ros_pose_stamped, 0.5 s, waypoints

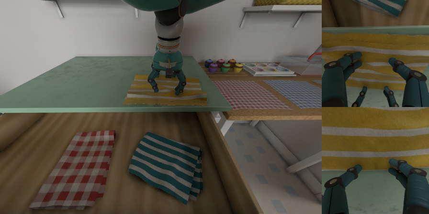R 644 -221 832, 10 -3 -99, 42 91 2, 62, tips 0 -40 146, 12 39 147, -12 39 147. L 509 -171 834, 15 -7 -99, 40 92 0, 62, tips 0 40 145, 12 -39 147, -12 -39 147. Base. Head -20 41. Camera 187 -29 1052, 71 -26 -66, -34 -94 0
right_pose: {position: {x: 0.6439, y: -0.2208, z: 0.8321}, orientation: {x: 0.218, y: 0.975, z: -0.003, w: 0.053}}
right_gripper: {position: 0.0618}
right_thumb: {thumb_x: 0.0000, thumb_y: -0.0401, thumb_z: 0.1460}
right_index: {index_x: 0.0115, index_y: 0.0388, index_z: 0.1467}
right_middle: {middle_x: -0.0115, middle_y: 0.0386, middle_z: 0.1469}
left_pose: {position: {x: 0.5089, y: -0.1707, z: 0.8338}, orientation: {x: 0.203, y: 0.976, z: -0.017, w: 0.082}}
left_gripper: {position: 0.0617}
left_thumb: {thumb_x: 0.0000, thumb_y: 0.0399, thumb_z: 0.1455}
left_index: {index_x: 0.0115, index_y: -0.0389, index_z: 0.1467}
left_middle: {middle_x: -0.0115, middle_y: -0.0389, middle_z: 0.1467}
base: {forward: 0.0000, left: 0.0000, turn_left: 0.000}
head: {pan: -0.351, tilt: 0.720}

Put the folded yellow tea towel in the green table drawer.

right_pose: {position: {x: 0.6435, y: -0.2207, z: 0.8192}, orientation: {x: 0.218, y: 0.975, z: -0.003, w: 0.053}}
right_gripper: {position: 0.0624}
right_thumb: {thumb_x: 0.0000, thumb_y: -0.0404, thumb_z: 0.1460}
right_index: {index_x: 0.0115, index_y: 0.0394, index_z: 0.1467}
right_middle: {middle_x: -0.0115, middle_y: 0.0390, middle_z: 0.1469}
left_pose: {position: {x: 0.5090, y: -0.1701, z: 0.8213}, orientation: {x: 0.203, y: 0.976, z: -0.017, w: 0.082}}
left_gripper: {position: 0.0618}
left_thumb: {thumb_x: 0.0000, thumb_y: 0.0406, thumb_z: 0.1455}
left_index: {index_x: 0.0115, index_y: -0.0393, index_z: 0.1468}
left_middle: {middle_x: -0.0115, middle_y: -0.0393, middle_z: 0.1467}
base: {forward: 0.0000, left: 0.0002, turn_left: 0.000}
